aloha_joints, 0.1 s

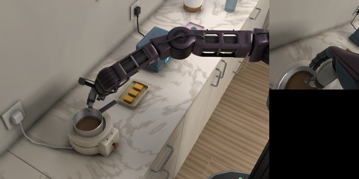R joints 91 24 -113 45 -103 72 -40, 687 -273 151, 45 17 -87, -19 -94 -29, 23, tips 10 14 104, 18 49 105, 5 50 105, -9 36 47, -18 35 43. Torso joints 721. Camera 698 499 1018, -16 -67 -72, -97 23 0
[1.595, 0.412, -1.971, 0.777, -1.803, 1.252, -0.696, 0.28, 0.010, 0.014, 0.104, 0.018, 0.049, 0.105, 0.005, 0.050, 0.105, -0.009, 0.036, 0.047, -0.018, 0.035, 0.043, 0.721]

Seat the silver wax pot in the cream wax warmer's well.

[1.634, 0.391, -2.004, 0.984, -1.832, 1.414, -0.345, 0.75, 0.012, 0.000, 0.104, 0.019, 0.073, 0.105, 0.005, 0.071, 0.105, -0.009, 0.034, 0.052, -0.018, 0.034, 0.047, 0.721]
